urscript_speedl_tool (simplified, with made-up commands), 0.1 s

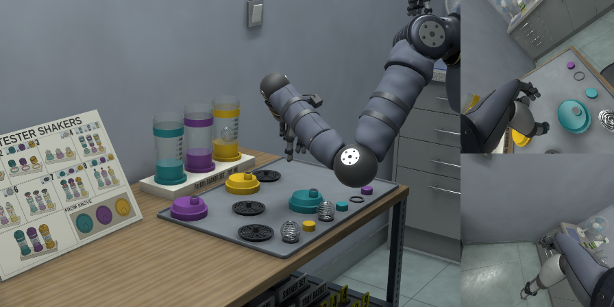R 568 289 2205, 0 100 0, -22 0 98, 96, tips 15 -12 123, 21 106 124, 4 106 125, -13 107 122, -28 104 102. L 169 594 1808, 0 100 1, -47 1 -88, 58, tips 15 -11 124, 23 -83 126, 7 -83 125, -10 -40 66, -21 -39 60. Base. Camera 738, 0 31 95, 100 0 0

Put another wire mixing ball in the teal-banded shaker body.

right: speedl(in_tool([0.000, 0.000, 0.000, 0.00, 0.00, 0.00]), a=5)
right: rq_move(0)
right: set_thumb([0.000, 0.000, 0.000])
right: set_index([0.000, 0.000, 0.000])
right: set_middle([0.000, 0.000, 0.000])
right: set_ring([0.000, 0.000, 0.000])
right: set_little([0.000, 0.000, 0.000])
left: speedl(in_tool([0.212, 0.104, 0.097, -0.01, -0.01, 0.60]), a=5)
left: rq_move(103)
left: set_thumb([0.000, 0.000, 0.000])
left: set_index([0.000, 0.000, 0.000])
left: set_middle([0.000, 0.000, 0.000])
left: set_ring([0.000, 0.000, 0.000])
left: set_little([0.000, 0.000, 0.000])
set_base([0.000, 0.000, 0.00])
